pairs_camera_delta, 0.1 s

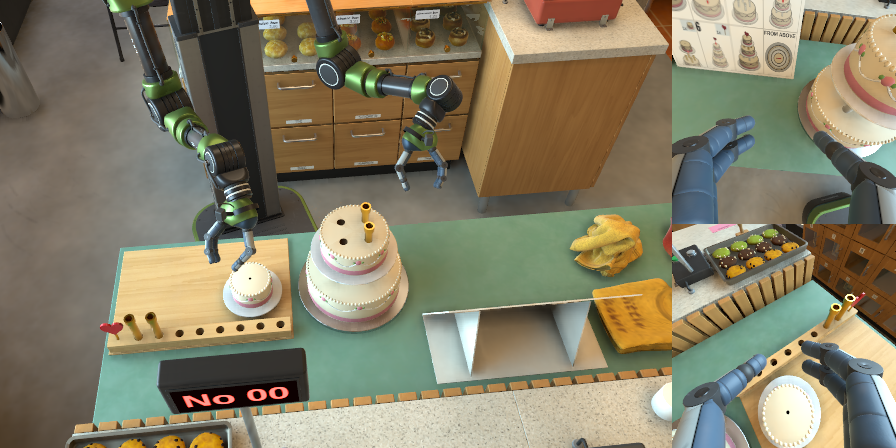R -254 84 1394, -29 94 15, -91 -32 27, 38, tips 0 -28 145, 12 27 146, -12 27 147. L 223 -104 1567, 8 98 16, -99 9 -7, 64, tips 0 41 146, 12 -40 147, -12 -40 147. Base. Camera 2169, -1 -63 -78

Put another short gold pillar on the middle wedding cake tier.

R: position x=-59 y=+33 z=+3 rotation rx=-0.2 ry=+2.5 rz=+3.8 grip=+1 thumb thumb_x=+0 thumb_y=+0 thumb_z=+0 index index_x=+0 index_y=+0 index_z=+0 middle middle_x=+0 middle_y=-1 middle_z=+0 | L: position x=+0 y=+0 z=+0 grip=-1 thumb thumb_x=+0 thumb_y=+0 thumb_z=+0 index index_x=+0 index_y=+0 index_z=+0 middle middle_x=+0 middle_y=+0 middle_z=+0 | base forward=+0 left=+0 turn_left=+0.0
